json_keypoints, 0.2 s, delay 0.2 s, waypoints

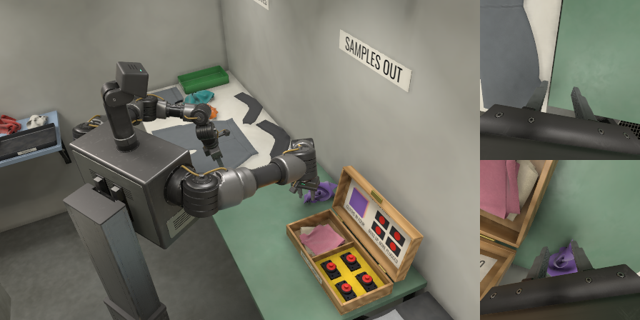R 650 -251 101, 16 1 -99, -23 97 -3, 42. L 598 185 147, 25 0 -97, -55 -82 -14, 46. Base. Camera -523 -954 1376, 59 53 -61, 61 -79 -9
{"right": {"points": [630.9, -252.2, 219.1, 657.5, -281.5, 101.5, 643.3, -220.8, 99.8]}, "left": {"points": [567.5, 184.9, 263.3, 579.4, 157.6, 142.4, 616.1, 212.0, 152.0]}, "base": [0.0, 0.0, 0.000]}

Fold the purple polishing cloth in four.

{"right": {"points": [652.9, -222.0, 199.4, 677.0, -252.6, 81.7, 676.8, -190.3, 82.0]}, "left": {"points": [567.5, 185.5, 263.4, 579.4, 158.2, 142.6, 616.2, 212.6, 152.1]}, "base": [-0.1, 0.0, 0.000]}
